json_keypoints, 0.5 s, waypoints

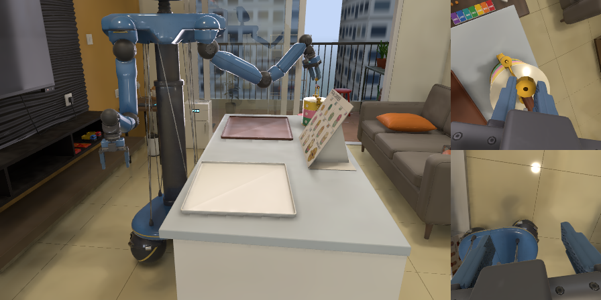R 452 -272 787, 5 0 -100, 0 -100 0, 94. L 47 863 1094, -1 38 -92, 77 60 24, 27. Base. Camera 1934 -31 1361, -93 17 -34, 18 98 -1
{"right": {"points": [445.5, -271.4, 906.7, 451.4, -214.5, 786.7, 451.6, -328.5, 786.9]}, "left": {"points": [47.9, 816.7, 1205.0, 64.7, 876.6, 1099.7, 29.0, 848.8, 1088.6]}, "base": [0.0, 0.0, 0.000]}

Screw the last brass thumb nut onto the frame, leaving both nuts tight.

{"right": {"points": [446.2, -272.2, 907.1, 451.8, -214.9, 787.4, 452.0, -328.9, 787.1]}, "left": {"points": [19.6, 870.2, 1173.8, 26.0, 887.5, 1054.8, 13.1, 872.3, 1053.5]}, "base": [-0.1, 0.0, 0.000]}
